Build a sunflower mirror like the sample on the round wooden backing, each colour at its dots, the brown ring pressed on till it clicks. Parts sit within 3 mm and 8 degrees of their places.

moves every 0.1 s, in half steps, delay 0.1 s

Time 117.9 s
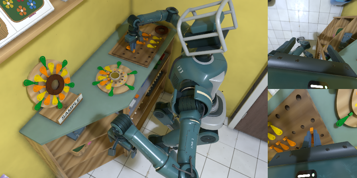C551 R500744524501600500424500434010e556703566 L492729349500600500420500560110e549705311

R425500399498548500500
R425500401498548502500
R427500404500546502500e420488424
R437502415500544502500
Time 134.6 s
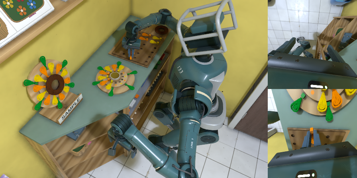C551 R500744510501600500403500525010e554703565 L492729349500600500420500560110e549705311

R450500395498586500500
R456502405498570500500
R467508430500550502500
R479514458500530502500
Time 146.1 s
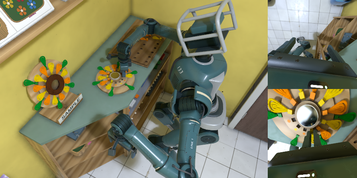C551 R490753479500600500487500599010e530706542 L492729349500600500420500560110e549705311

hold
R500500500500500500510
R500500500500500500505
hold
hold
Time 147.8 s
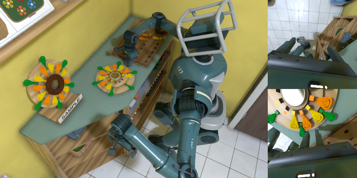C551 R499748500499600500438500579020e543704557 L492729349500600500420500560110e549705311

R543500599502412500500
R543500599502412500500
R541500602502412500500
R541500600502412500500
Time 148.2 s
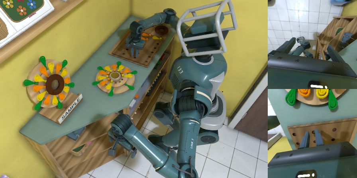C551 R509747524500600500402500518020e567704571 L492729349500600500420500560110e549705311

R541500600502412500500
R541500600502410500500
R541500600502410500500
R541500602502410500500
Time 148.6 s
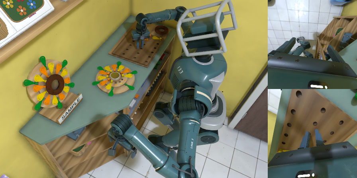C551 R518747545500600500411500455020e586703575 L492729349500600500420500560110e549705311

R541500602502416500500
R541500600502424500500
R537502588502436500500
R526506563502456500500
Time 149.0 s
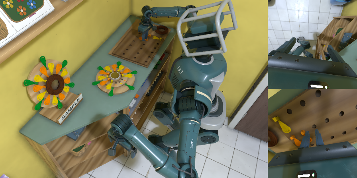C551 R526748565500600499447499415020e601701575 L492729349500600500420500560110e549705311

R515510536502474500500
R506506515
hold
hold
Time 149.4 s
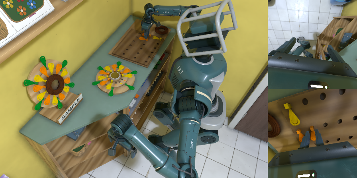C551 R529749570500600500457500410020e604701575 L492729349500600500420500560110e549705311

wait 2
R500512500
R500522500
R500524500
R500516500
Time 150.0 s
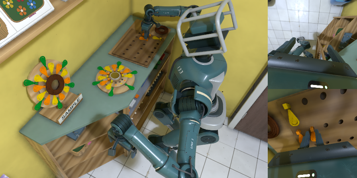C551 R528752570500600500457500410020e604701575 L492729349500600500420500560110e549705311

R500510500
hold
hold
R500500500500500500480
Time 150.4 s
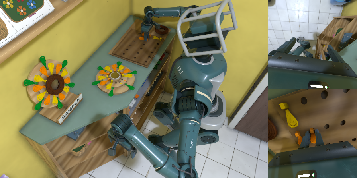C551 R528754570500600500457500410020e604701575 L492729349500600500420500560110e549705311

hold
hold
hold
hold
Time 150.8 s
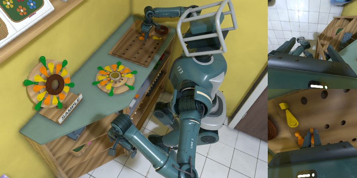C551 R528754570500600500457500410010e604701575 L492729349500600500420500560110e549705311

hold
R500482500
R500464498500502500500
R494458487500510500500
R488464469500520500500
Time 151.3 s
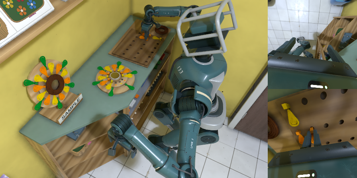C551 R528750570500600500457500410010e604701575 L492729349500600500420500560110e549705311

R476474441500538500500
R467482417498556500500e446500505
R463492404498576500500e434500502
R463498402498590500500e429502499
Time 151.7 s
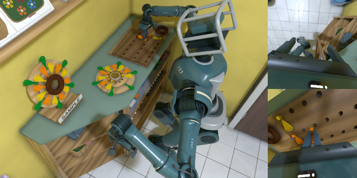C551 R524744559500600500435500424010e597701576 L492729349500600500420500560110e549705311

R462502404498596500500e425504496
R462500404498596500500
R463500404498596500500
R462500404498596500500
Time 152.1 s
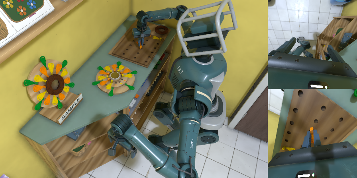C551 R516744538500600501402500481010e580702575 L492729349500600500420500560110e549705311

R462500404496596501500
R462500404498596500500
R463500404498598500500e414494461
R462500404498598500500
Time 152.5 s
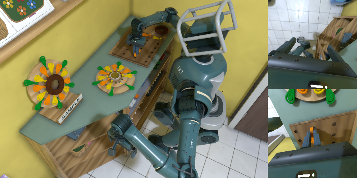C551 R508744518500600500412500548010e561703569 L492729349500600500420500560110e549705311

R462500406498596500500
R464500406498596500500
R463500404498596500500
R462500404498594500500
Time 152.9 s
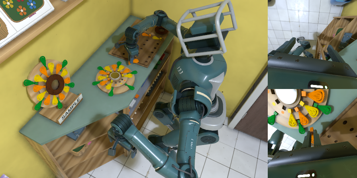C551 R499744498500600500465500594010e544702558 L492729349500600500420500560110e549706311

R462500404500584500500
R464502410500570500500
R473508429498550500500
R482514456498530500500
